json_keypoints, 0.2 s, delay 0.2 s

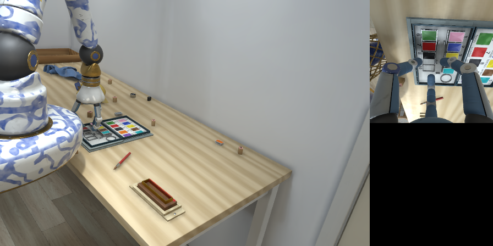R 322 145 49, -1 0 -100, 89 -45 -1, 40, tips 0 -30 147, 25 14 147, -22 12 145. Base. Camera -121 -761 517, 65 65 -40, 74 -67 12
{"arm": {"points": [324.0, 145.0, 168.6, 295.6, 158.6, 49.0, 349.3, 131.3, 48.3], "thumb": [0.0, -30.1, 146.6], "index": [25.0, 14.5, 146.8], "middle": [-22.1, 12.3, 145.3]}, "base": [0.0, 0.0, 0.000]}

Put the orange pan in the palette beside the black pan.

{"arm": {"points": [393.6, 100.8, 188.7, 362.4, 102.3, 68.6, 425.3, 91.5, 69.0], "thumb": [0.0, -30.3, 146.9], "index": [26.7, 14.9, 146.8], "middle": [-25.6, 14.8, 146.2]}, "base": [0.0, -0.1, 0.000]}
